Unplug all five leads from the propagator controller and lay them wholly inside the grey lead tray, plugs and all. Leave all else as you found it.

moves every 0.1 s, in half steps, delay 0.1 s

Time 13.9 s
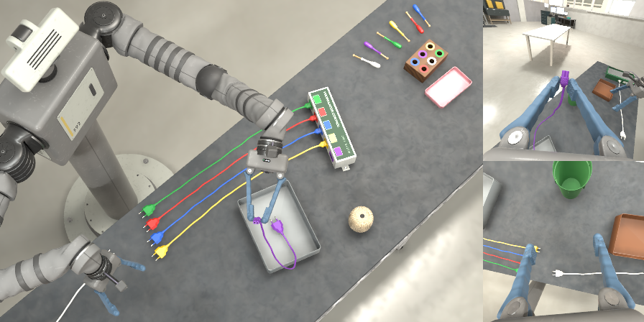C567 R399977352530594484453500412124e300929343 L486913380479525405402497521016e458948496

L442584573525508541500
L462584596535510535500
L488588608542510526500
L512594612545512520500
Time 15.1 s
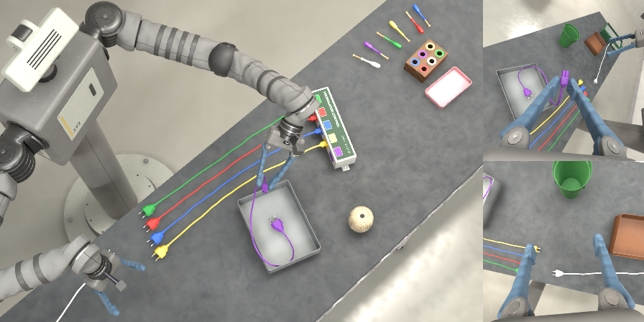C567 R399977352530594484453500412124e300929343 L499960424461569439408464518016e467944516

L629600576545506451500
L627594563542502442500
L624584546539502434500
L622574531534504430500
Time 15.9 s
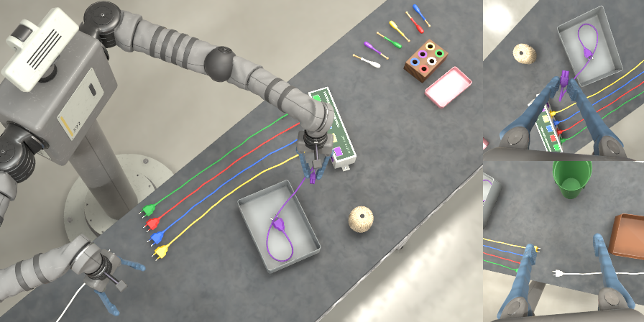C567 R399977352530594484453500412124e300929343 L535986438509596474403514518016e464938506

L572556430487526445500
L560556414476532449500
L540560401468532456500
L518562395465526465500
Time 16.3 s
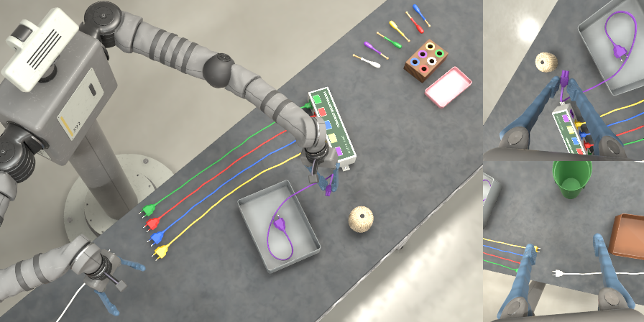C567 R399977352530594484453500412124e300929343 L546995429531589466413541529016e463946505

L490568391465518477500
L463574394466512490500
L432578396470506504500
L410582403473500517500
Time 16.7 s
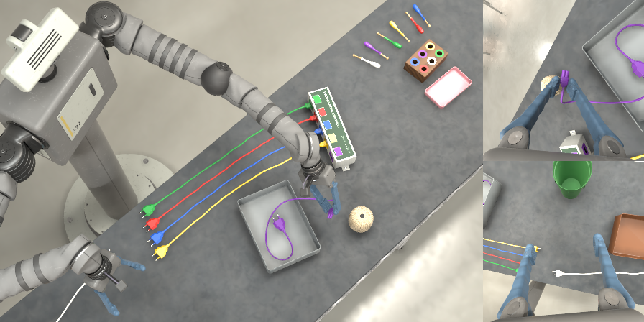C567 R399977352530594484453500412124e300929343 L545999413536578448422555528016e459956502

L395578412480492529500
L387574422487488536500
L384566433494482541500e471524464
L383558443499478545500
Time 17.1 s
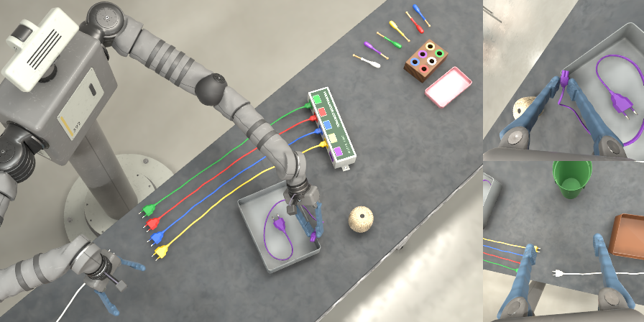C567 R399977352530594484453500412124e300929343 L529999399527576441413546519016e454963498

L390548455502476546500
L401538464502478546500
L416530474502482538500
L435522481501486532500
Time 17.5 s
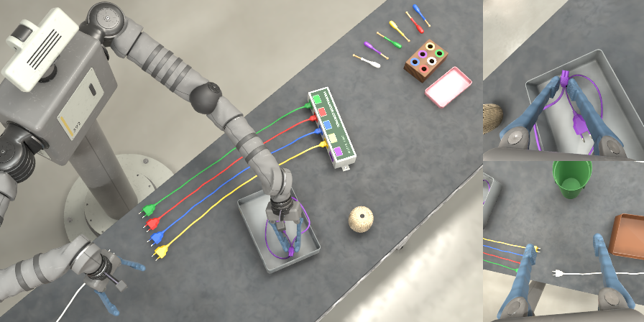C567 R399977352530594484453500412124e300929343 L513999391515581444403524508016e451965493

L454516486501490521500
L474508492500494512500
L488504496
L495502499499498503500
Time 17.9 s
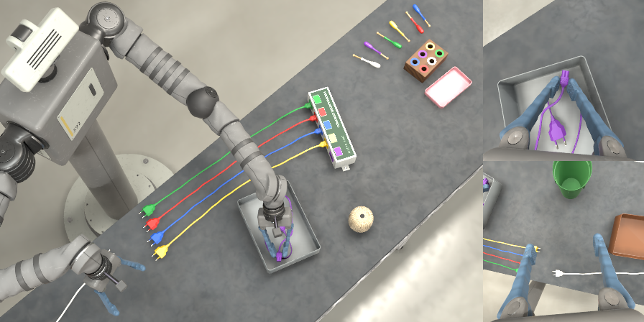C567 R399977352530594484453500412124e300929343 L505999389509583445401513502016e449966491

hold
hold
hold
hold
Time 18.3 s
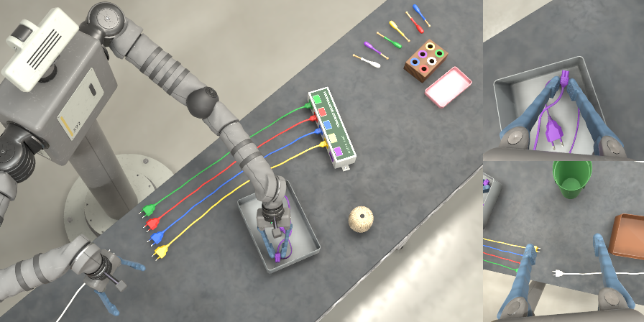C567 R399977352530594484453500412124e300929343 L505999389509583445401512502016e449966492

hold
hold
hold
hold
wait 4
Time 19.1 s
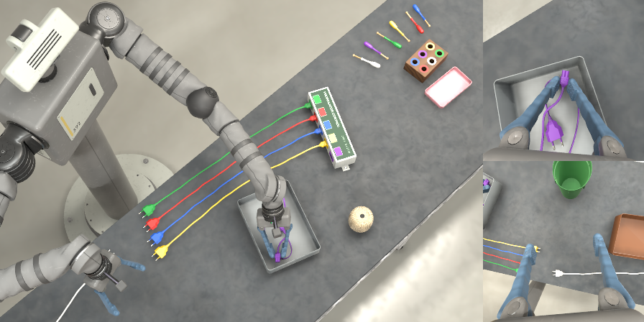C567 R399977352530594484453500412124e300929343 L505999389509583445401512502016e449966492

hold
L500500500500500500522
hold
hold
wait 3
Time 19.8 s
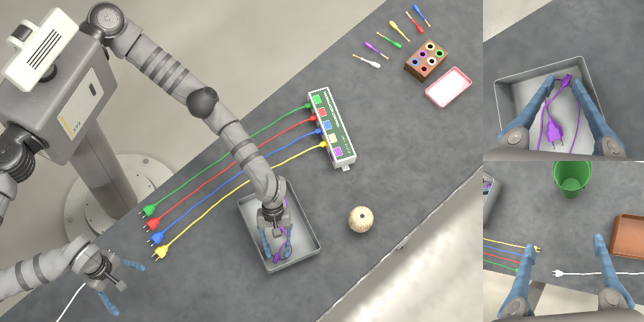C567 R399977352530594484453500412124e300929343 L505999389509583445401512502038e449966492

L499490503
L498474508
L499444514
L500412523500498500500
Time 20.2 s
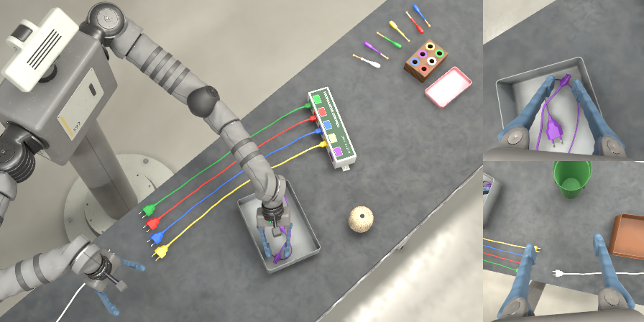C567 R399977352530594484453500412124e300929343 L505999390509583445401512502038e451966494

L503394531501492502500
L511398545501480506500
L521422565505464511500e539482563
L530454584508448516500
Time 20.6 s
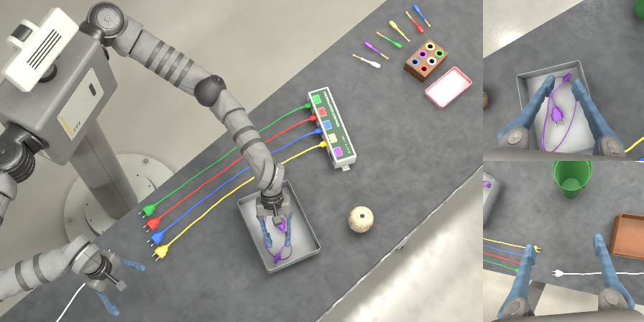C567 R399977352530594484453500412124e300929343 L506999396512583446401510493038e456964503

L536480602507438519500
L540494612508430521500
L543502617508428521500
L543504617508426521500
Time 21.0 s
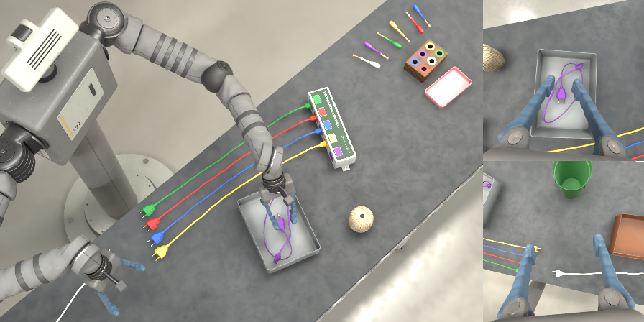C567 R399977352530594484453500412124e300929343 L512999413521587456409501459038e461964515

L541506618510426520500
L541504618510426520500
L541504618510426520500
L541504618508426521500
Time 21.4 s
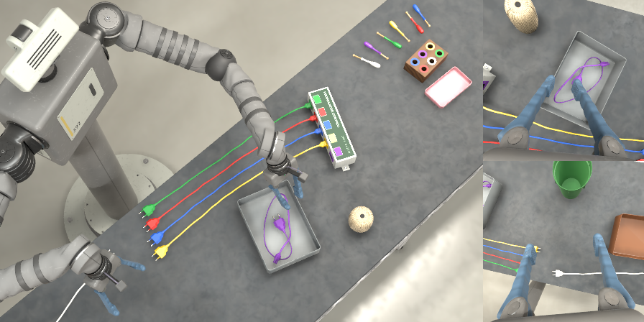C567 R399977352530594484453500412124e300929343 L518999431527591469432495426038e463964524

L541504618508426521500
L540502619510426520500
L540502619511426522500
L540502619511426522500
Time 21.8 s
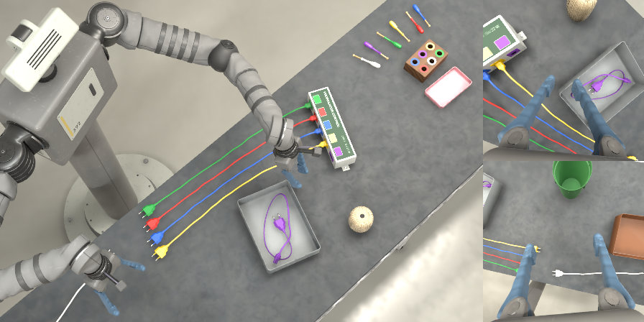C567 R399977352530594484453500412124e300929343 L525999450525595484467493406038e465961530

L540502619510426520500
L539504617510426520500
L540510612509430518500
L540520600508438516500
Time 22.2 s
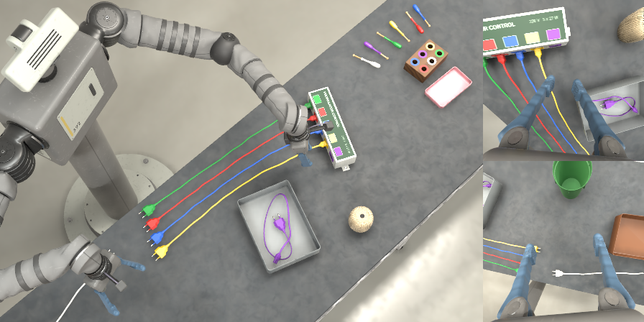C567 R399977352530594484453500412124e300929343 L531999468518598497507496400038e466958534

L540536581506452513500
L539556560505468509500
L535564537503482505500
L527560521
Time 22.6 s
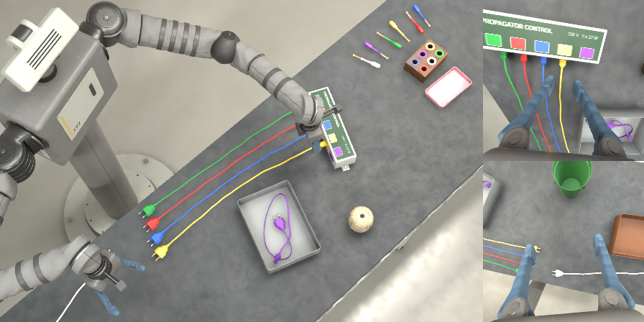C567 R399977352530594484453500412124e300929343 L537999479512599503529500404038e467957532

L518542510
L510524505
hold
hold
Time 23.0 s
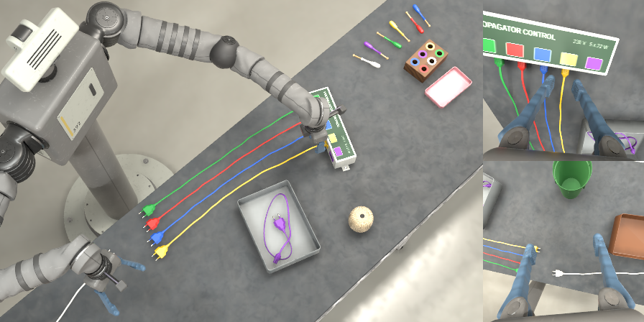C567 R399977352530594484453500412124e300929343 L539999481511599504530500405038e466958530

hold
hold
L507512503
L512522504
L516532504
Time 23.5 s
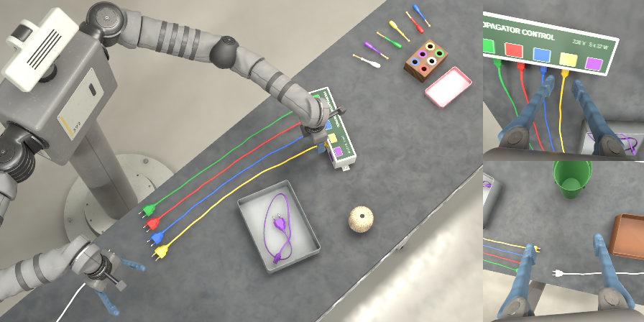C567 R399977352530594484453500412124e300929343 L540999481512599504530500405038e466958529

L519532505
L515528505
L511520503500500500470
L507512503
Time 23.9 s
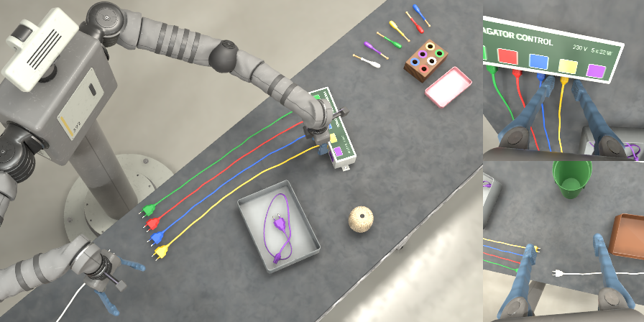C567 R399977352530594484453500412124e300929343 L542999481511599504530500405038e465958525

hold
hold
hold
hold
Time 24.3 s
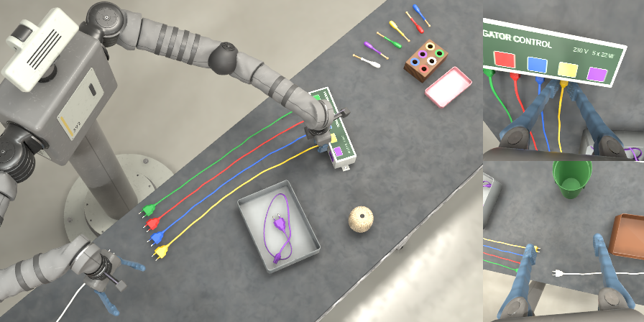C567 R399977352530594484453500412124e300929343 L543999482511599504530500405016e465958524

L500500500
L495500499
L486500497
L481500495
L474500492
L469500491
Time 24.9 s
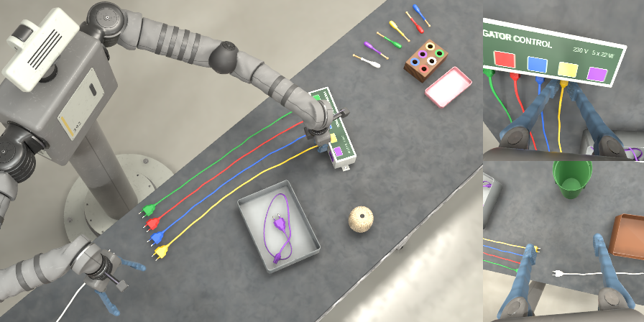C567 R400977352530594484453500412124e300929343 L542999482512599504530500405016e465959527

L465500489
L461500486e500512531
L466500490
L474500492
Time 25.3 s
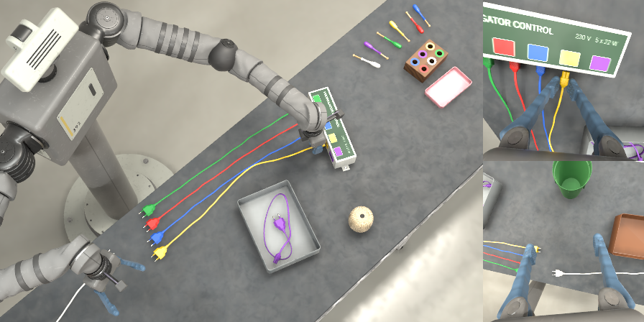C567 R399977352530594484453500412124e300929343 L537999480512599504530500405016e465962531

hold
hold
hold
hold
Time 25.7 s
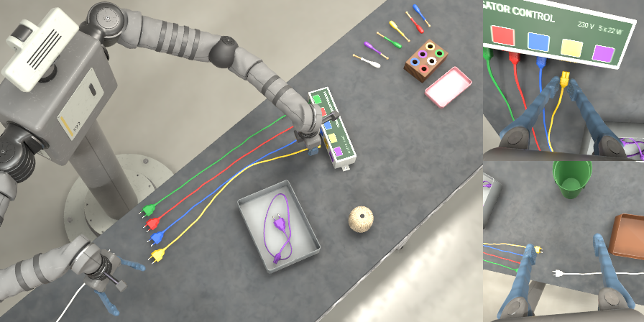C567 R399977352530594484453500412124e300929343 L534999479511599504530500405016e465962532

hold
L493490497501502497500
L486480492501506495500
L471460487502510492500
L457440479502516492500
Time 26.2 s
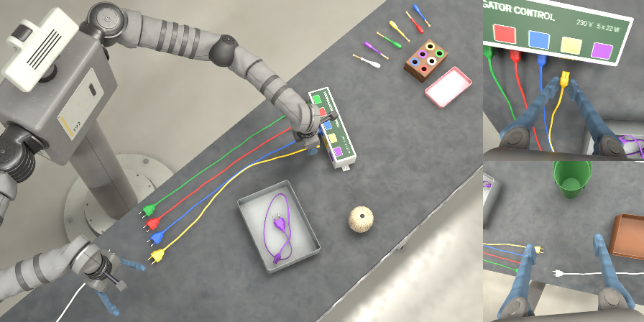C567 R399977352530594484453500412124e300929343 L533999478514599504528500404016e465962535

L438414472504524488500
L424396464504530484500
L414380459503534482500
L407372456503536482500
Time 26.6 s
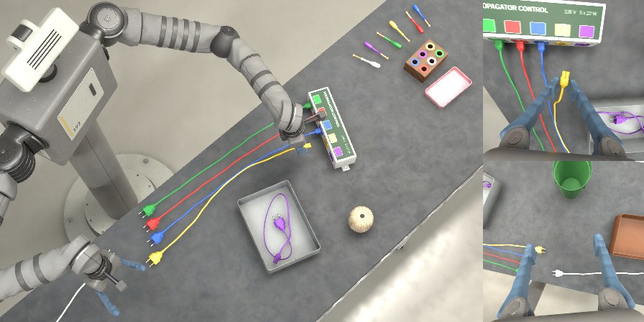C567 R399977352530594484453500412124e300929343 L522999473524597503514499401016e466960543

L405366455502536480500
L404366453502536480500
L404366453502536480500
L404366453499538479500
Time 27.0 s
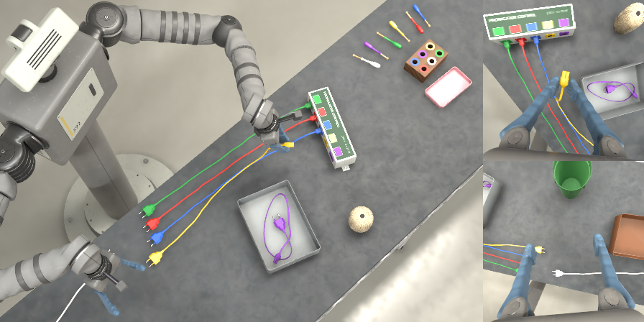C567 R399977352530594484453500412124e300929343 L508990466535594498495499400016e468952546

L403364452497538480500
L403364452496538479500e511424484
L403364452495538480500e510420475
L403364449495536480500e507418470
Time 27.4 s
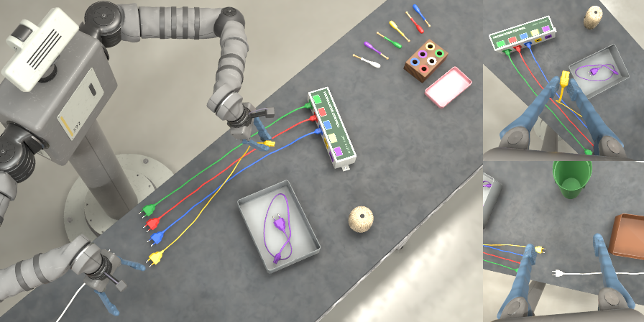C567 R399977352530594484453500412124e300929343 L493969458545589488474500403016e470940544

L406364445492536484500e504416465
L407366440490534487500e502418457
L411368430484530493500e498424450
L415370423480526498500e495430442
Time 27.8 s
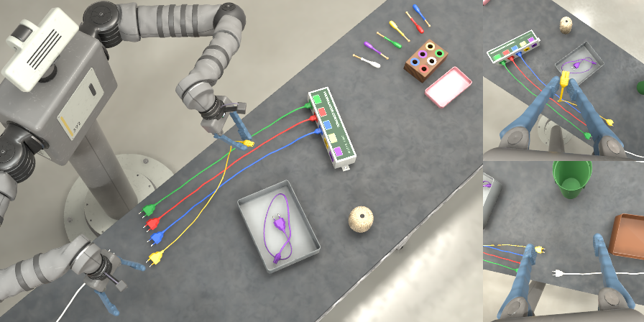C567 R399977352530594484453500412124e300929343 L478948449548584475457498410016e471927538

L418372412477522505500e490438434
L423374404476522510500e486444424
L422376395477522512500e482450413
L424380391480524513500e475452405
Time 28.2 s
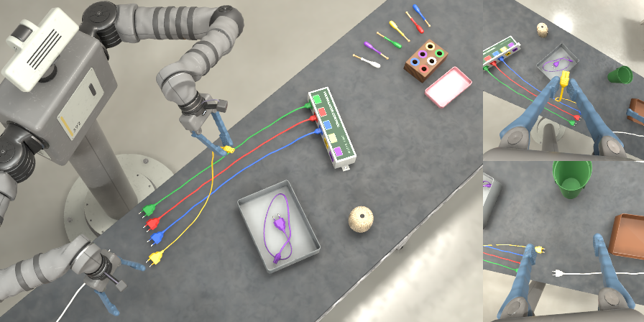C567 R399977352530594484453500412124e300929343 L466928435541582460447486416016e469917527

L420384387483526510500e468452398
L419386386485528507500e459450391
L415386383489530505500e450450388
L412388383489532502500e442452386
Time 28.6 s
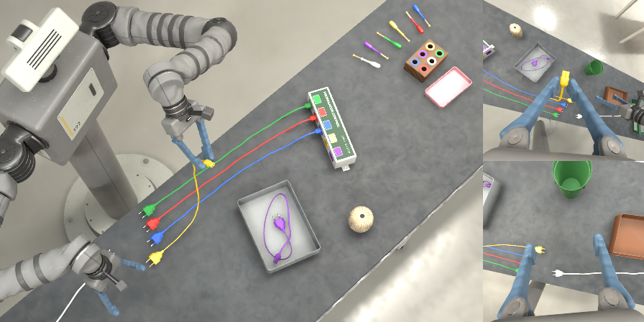C567 R399977352530594484453500412124e300929343 L453910417531580448436477426016e463909510

L409388385487530506500e434454388
L406386389484528508500e428456394
L407384393480524513500e426460402
L407382397475522517500e423462411
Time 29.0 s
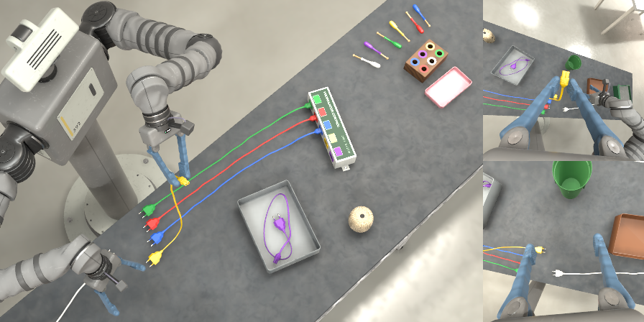C567 R399977352530594484453500412124e300929343 L439892399518577439427469439016e452900493

L417386406474520518500e426466425
L430394416473518517500e434472437
L450406430474516511500
L472418442473514505500
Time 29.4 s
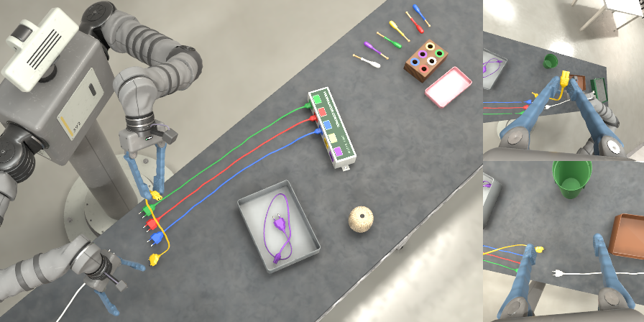C567 R399977352530594484453500412124e300929343 L427875385504570429425456452016e440894481

L497430457474512500500
L522438470473510493500
L547438485471508492500
L572436498471506487500
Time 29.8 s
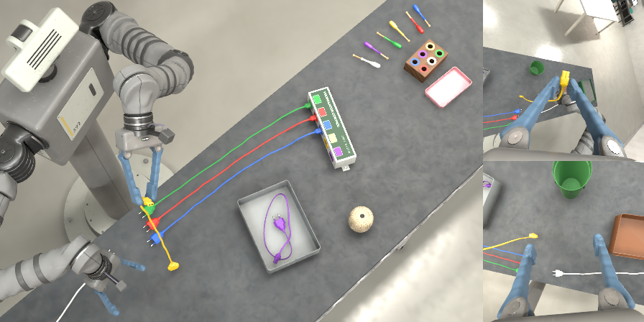C567 R399977352530594484453500412124e300929343 L428865379500560420421451463016e438894479

L600428514470502485500
L622422527469498484500
L642420537468496482500
L656422548468494478500
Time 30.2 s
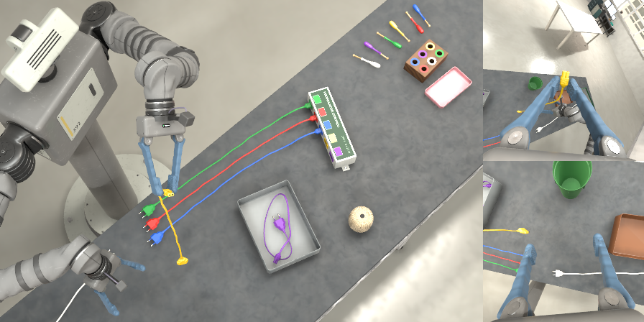C567 R399977352530594484453500412124e300929343 L445853382504546411417452471016e442894484

L664434554466492471500
L665448559468492466500
L664468562471492459500
L659486565473494456500
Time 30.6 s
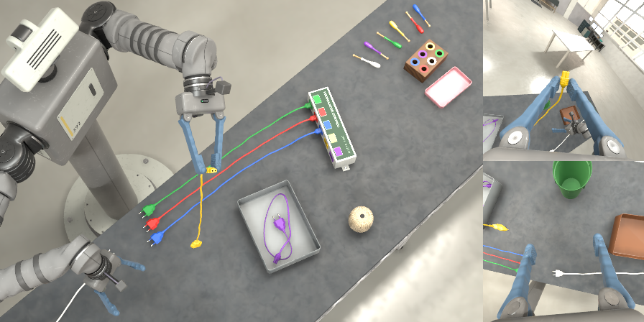C567 R399977352530594484453500412124e300929343 L470844391513529405410462476016e450898491

L642504568478494457500
L621520571487494463500e547570542
L591536573497494476500
L565550573508492490500
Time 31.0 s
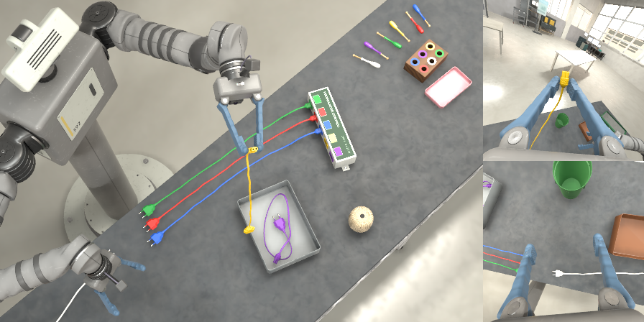C567 R399977352530594484453500412124e300929343 L491846402521517404405480476016e458909499

L541562567518490503500
L525572557523486511500
L520576532522484517500
L524576504520482518500
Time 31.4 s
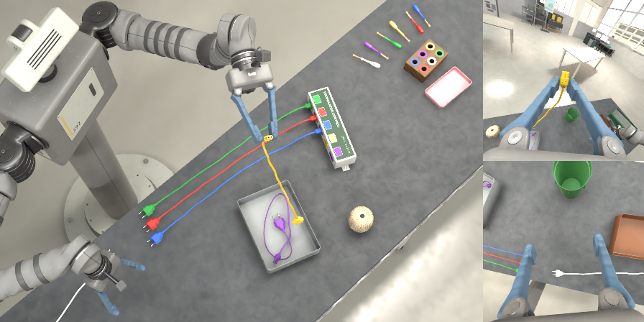C567 R399977352530594484453500412124e300929343 L497856412527527407408479467016e462914505

L533572466512480516500
L543570436507478512500
L546568418501476509500
L546570414497474507500
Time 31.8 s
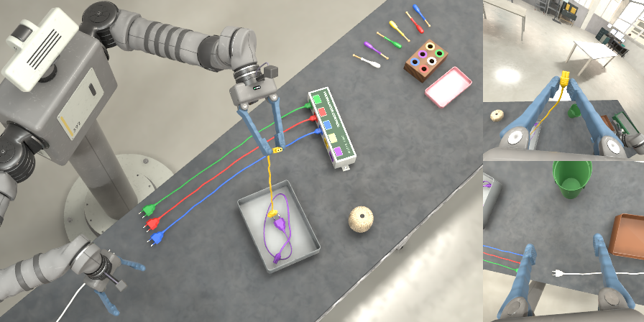C567 R399977352530594484453500412124e300929343 L502867404534534412414474456016e461916502

L539570425493476507500
L529574440491478508500
L519580462489482509500
L509580480489484509500
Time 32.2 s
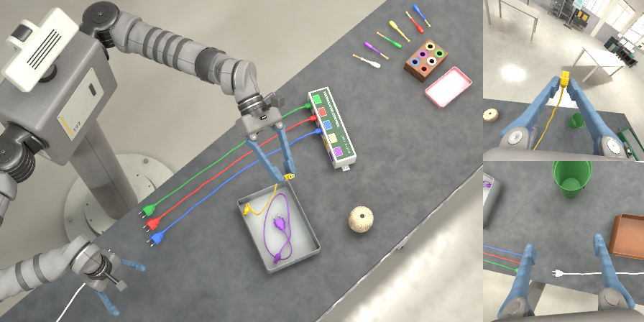C567 R399977352530594484453500412124e300929343 L508879394543533416421469447016e460923497

L501574495490486506500
L500562500491490505500
L498548501493492504500
L498534501
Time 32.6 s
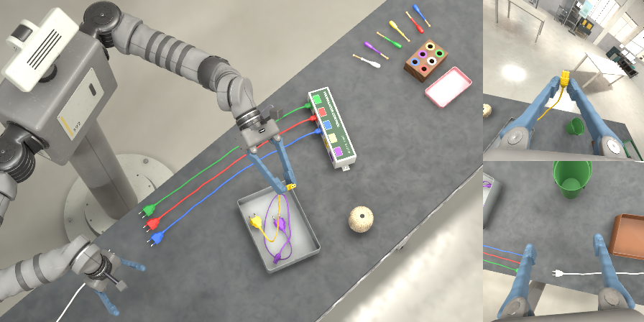C567 R399977352530594484453500412124e300929343 L508889393548530417426464444016e461935498

L497520499498498504500
hold
L500502500
hold
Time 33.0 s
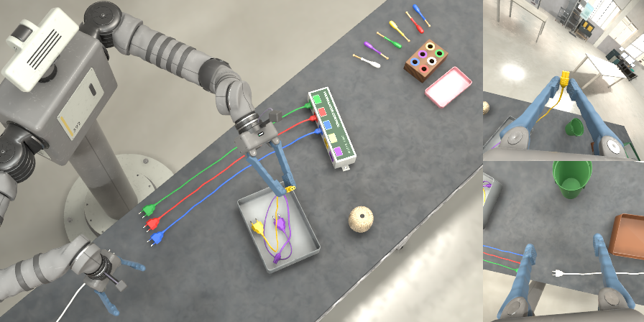C567 R399977352530594484453500412124e300929343 L508892393548530417427462444016e461937498

hold
hold
hold
hold
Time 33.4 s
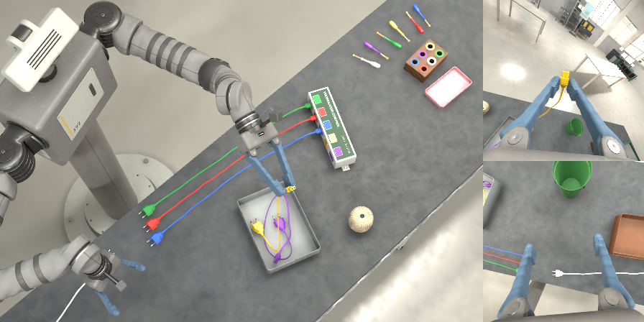C567 R399977352530594484453500412124e300929343 L508892393548530417427462444016e461937498

hold
hold
hold
hold
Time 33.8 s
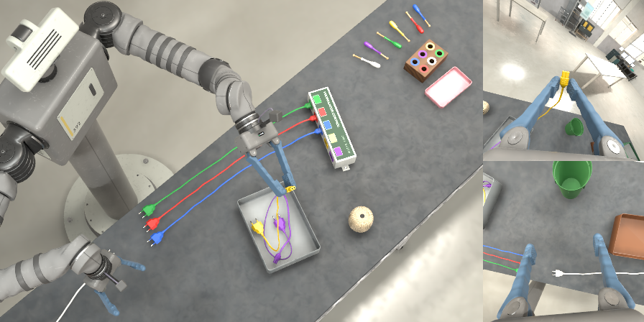C567 R399977352530594484453500412124e300929343 L508892393548530417427462444016e461937498

hold
hold
hold
hold
